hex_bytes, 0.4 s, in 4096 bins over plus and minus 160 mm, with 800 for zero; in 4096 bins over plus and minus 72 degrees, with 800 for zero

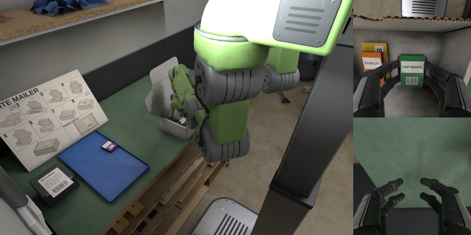R 160 602 1187, -33 91 24, -60 0 -80, 35, tips 18 -26 147, 18 25 146, -18 25 146, -18 -25 146. L -6 687 842, 0 100 0, -58 0 -81, 46, tips 18 31 146, 18 -31 146, -18 -31 146, -18 31 146. Base. Camera 727, -2 62 78, 100 4 0

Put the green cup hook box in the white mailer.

8038017FB800800800B8A8008008008008008008008008008008008008068018007FC80580194D8008528088007A68088007A7808800859808800800800
